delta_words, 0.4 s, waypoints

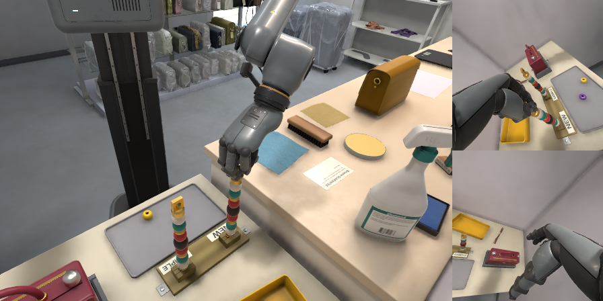R -323 55 360, 0 100 0, 24 0 -97, 96, tips 17 -13 122, 29 106 123, 6 107 125, -18 107 121. L 36 364 414, -1 100 1, 65 0 76, 0, tips 27 -46 121, 24 -58 125, 6 -51 123, -13 -41 60. Base. Camera 606, 3 61 79, 100 -4 0

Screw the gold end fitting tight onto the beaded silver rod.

R right 0 L left 1 cw 12 open 2t490507502i500502500m500495502r500500503 B501500500
